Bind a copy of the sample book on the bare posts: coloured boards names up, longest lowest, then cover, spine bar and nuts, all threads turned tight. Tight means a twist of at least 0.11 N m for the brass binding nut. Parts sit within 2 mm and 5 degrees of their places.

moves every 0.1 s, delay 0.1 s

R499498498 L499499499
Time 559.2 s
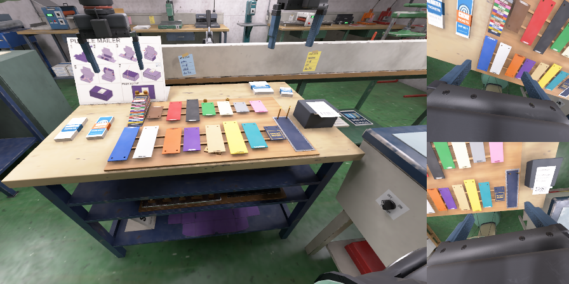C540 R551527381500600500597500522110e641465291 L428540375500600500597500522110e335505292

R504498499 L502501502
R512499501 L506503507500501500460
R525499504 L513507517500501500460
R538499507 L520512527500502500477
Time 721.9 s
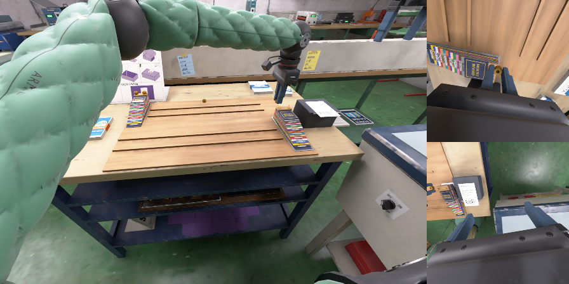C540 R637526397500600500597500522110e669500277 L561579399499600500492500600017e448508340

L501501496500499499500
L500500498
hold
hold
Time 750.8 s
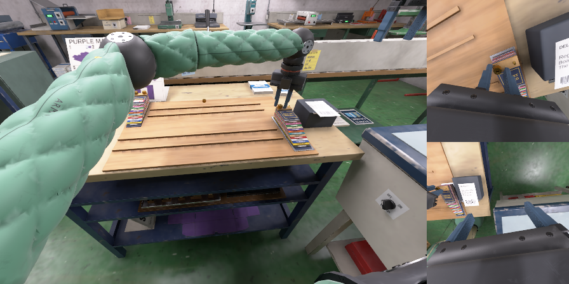C540 R637526397500600500597500522110e669500277 L563583397500600500586500449025e446526346

L499498499500449500500
L499498498500448500500e510496498
L499498499501448500500
L499498499501449500500e511495498
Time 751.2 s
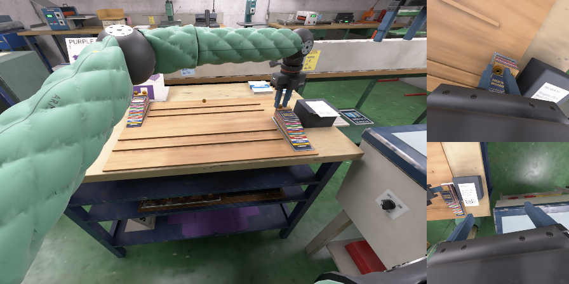C540 R637526397500600500597500522110e669500277 L563583397500600500597500524025e447522345

L499498499500449500500
L499497499500452500500e510495497
L499498498500470500500
L499498498500489500500
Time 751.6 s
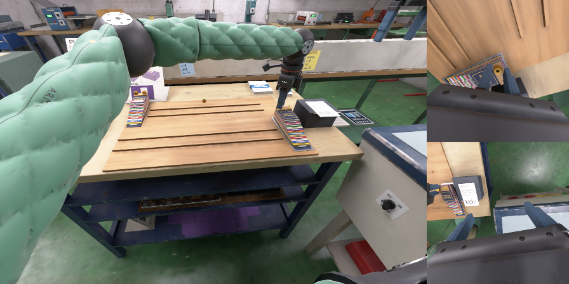C540 R637526397500600500597500522110e669500277 L563583397500600500547500589025e448518344

hold
L499498499500500499475
hold
hold
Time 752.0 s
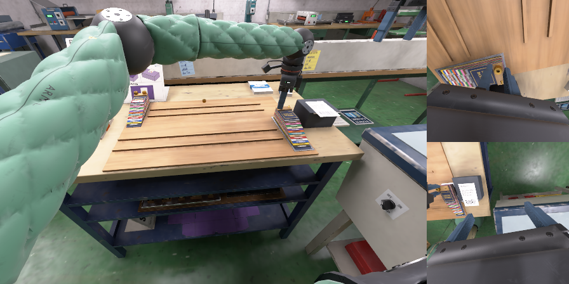C540 R637526397500600500597500522110e669500277 L563583397500600500538501593025e448517343

hold
hold
hold
L500499499501522500500
L500499499501544500500e508514503
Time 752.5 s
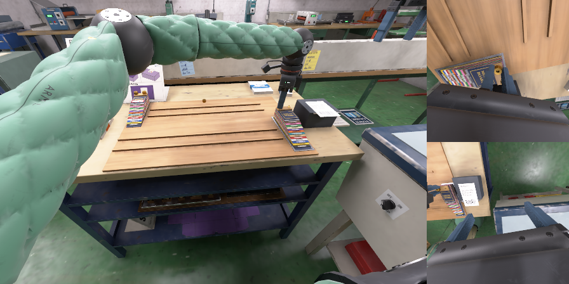C540 R637526397500600500597500522110e669500277 L563583397500600500538500593017e447517343

L499499499500552500500
L499499499500551500500
L499498498500552500500e507517504
L499498498500552500500
